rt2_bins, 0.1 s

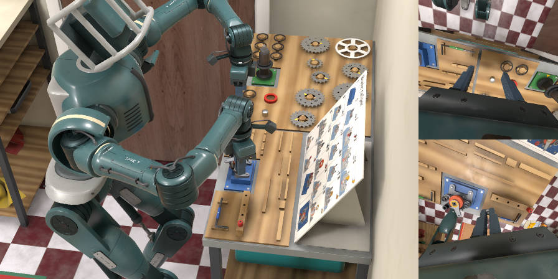R 418 -88 111, 1 0 -100, 52 -85 0, 7. L 376 232 112, 0 -1 -100, 1 100 -1, 61. Base. Camera 630 -1411 1428, -16 73 -67, 98 17 -5

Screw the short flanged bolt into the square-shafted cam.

0 125 146 128 127 128 155 255 128 128 128 128 128 128 114 128 128 128
